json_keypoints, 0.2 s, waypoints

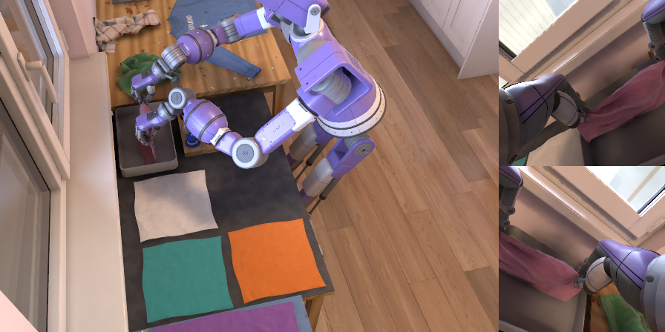R 606 -203 108, 20 0 -98, 98 -1 20, 0, tips 15 33 124, 22 48 125, 3 48 126, -13 47 122. L 608 -22 109, 20 -1 -98, -98 1 -20, 0, tips 14 -33 124, 21 -47 125, 4 -49 126, -13 -47 121. Base. Camera 519 1186 1392, -14 -61 -78, -97 23 -1
{"right": {"points": [582.0, -203.0, 225.7, 596.4, -202.6, 106.1, 616.0, -202.8, 110.2], "thumb": [15.3, 33.2, 124.1], "index": [21.5, 48.3, 125.0], "middle": [3.5, 48.0, 126.0], "ring": [-12.8, 47.4, 121.7]}, "left": {"points": [584.1, -21.1, 227.0, 598.4, -21.6, 107.5, 618.0, -21.8, 111.5], "thumb": [14.0, -33.1, 124.2], "index": [21.4, -47.1, 124.6], "middle": [3.7, -48.6, 126.3], "ring": [-12.7, -46.8, 121.4]}, "base": [0.0, 0.0, 0.000]}

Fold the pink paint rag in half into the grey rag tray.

{"right": {"points": [566.3, -202.5, 210.4, 576.3, -202.2, 90.4, 596.1, -202.4, 93.7], "thumb": [21.2, 77.4, 99.9], "index": [17.1, 22.0, 109.9], "middle": [5.5, 33.3, 117.6], "ring": [-12.7, 47.6, 121.7]}, "left": {"points": [567.2, -21.2, 211.5, 578.5, -21.1, 91.6, 598.2, -21.3, 95.1], "thumb": [21.0, -76.9, 100.8], "index": [17.1, -22.5, 110.7], "middle": [5.6, -33.6, 117.2], "ring": [-12.6, -47.0, 121.1]}}
